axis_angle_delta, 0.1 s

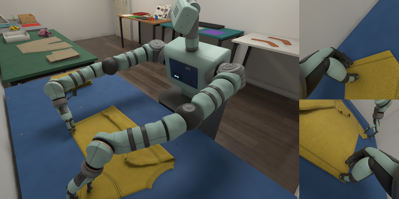R 697 -202 14, 0 0 -100, 15 99 0, 28, tips 12 19 105, 18 60 106, 3 60 105. L 778 140 14, 0 0 -100, -100 2 0, 27, tips 13 -19 105, 17 -59 105, 4 -59 105. Base. Camera 778 483 582, -53 -63 -57, -76 65 0

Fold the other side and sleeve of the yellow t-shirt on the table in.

right position: 0.0 0.0 0.0; rotation: -0.90 0.36 -0.26 0.1; gripper: 2.8; thumb: 0.0 0.0 0.0; middle: 0.0 -0.1 0.0
left position: 0.0 0.1 -0.4; gripper: 2.7; thumb: -0.1 0.0 -0.1; index: 0.0 0.0 0.1; middle: 0.0 -0.1 0.0
base: 0.0 0.0 0.0
